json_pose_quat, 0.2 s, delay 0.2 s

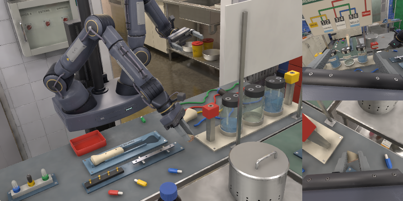R 581 115 86, 48 34 -80, 59 -81 1, 27. L 237 399 306, 100 -4 -8, -6 -96 -27, 110. Base. Camera 1340 -429 741, -78 41 -47, 51 86 -9
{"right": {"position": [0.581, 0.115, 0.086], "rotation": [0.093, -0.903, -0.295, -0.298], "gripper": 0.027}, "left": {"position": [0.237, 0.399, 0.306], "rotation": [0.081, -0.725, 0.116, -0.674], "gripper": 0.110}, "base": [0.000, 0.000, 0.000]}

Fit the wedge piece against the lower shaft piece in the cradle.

{"right": {"position": [0.531, 0.050, 0.122], "rotation": [0.105, -0.866, -0.441, -0.209], "gripper": 0.000}, "left": {"position": [0.238, 0.399, 0.306], "rotation": [0.082, -0.725, 0.117, -0.674]}}
